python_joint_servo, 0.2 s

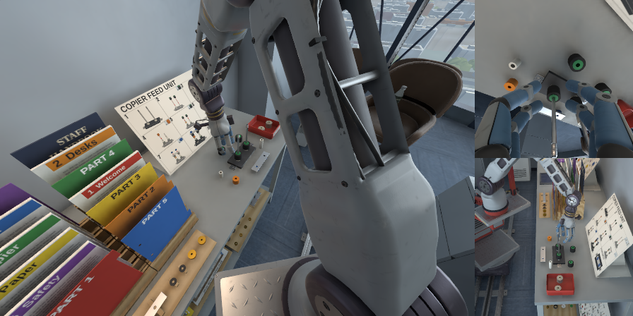R joints -20 37 103 -16 46 38, 818 133 90, -2 -22 -97, 99 -11 0, 37, tips 18 -27 147, 18 27 147, -18 27 146, -18 -27 147. Torso joints 363. Head -9 47. Camera 307 177 574, 67 -11 -73, -16 -99 0
arm.servo_j([-0.345, 0.645, 1.804, -0.283, 0.811, 0.667])
arm.gripper.move(0.037)
arm.move_thumb(0.018, -0.027, 0.147)
arm.move_index(0.018, 0.027, 0.147)
arm.move_middle(-0.018, 0.027, 0.146)
arm.move_ring(-0.018, -0.027, 0.147)
torso.move(0.363)
head.move(-0.161, 0.825)

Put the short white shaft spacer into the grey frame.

arm.servo_j([-0.376, 0.578, 1.937, -0.194, 0.649, 0.281])
arm.gripper.move(0.032)
arm.move_thumb(0.018, -0.021, 0.146)
arm.move_index(0.018, 0.020, 0.145)
arm.move_middle(-0.018, 0.020, 0.145)
arm.move_ring(-0.018, -0.020, 0.145)
head.move(-0.164, 0.824)
